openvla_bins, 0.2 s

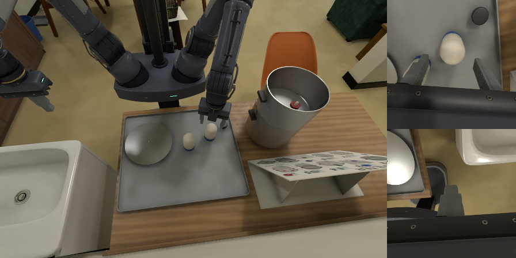R -451 -68 552, -1 50 86, -99 10 -6, 0. L 76 -25 724, -1 51 86, 97 22 -12, 72. Base. Camera 735, 1 -51 -86

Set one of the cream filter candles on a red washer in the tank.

128 128 128 128 128 128 0 128 134 140 129 129 127 168 128 128 128
